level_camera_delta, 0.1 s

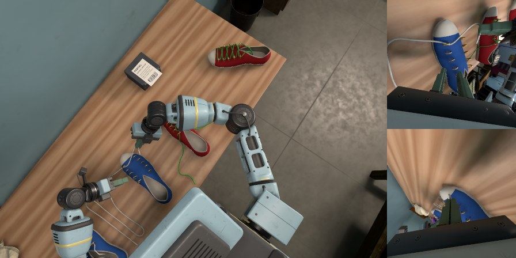R -216 1088 138, -45 77 -45, 86 51 1, 1. L -270 1070 -10, 63 74 26, 68 -68 27, 26. Base. Camera 1175, 1 98 19, 100 -1 0

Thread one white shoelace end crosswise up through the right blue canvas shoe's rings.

R514517527498498501499 L506496519504499518500
